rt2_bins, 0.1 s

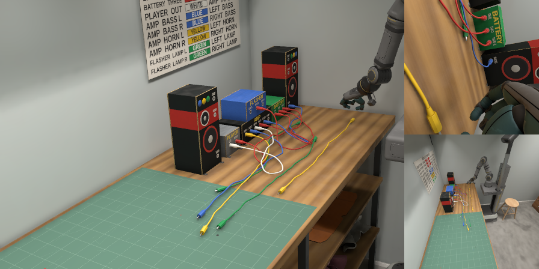R 387 -199 50, 3 -51 -86, 100 0 3, 10, tips 15 23 90, 15 56 92, 5 36 62. Base. Camera -145 1584 664, 54 -77 -35, -83 -55 -7

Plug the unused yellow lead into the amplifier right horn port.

0 128 130 119 128 128 129 223 128 128 128 128 128 128 128 128 128 128 128 128
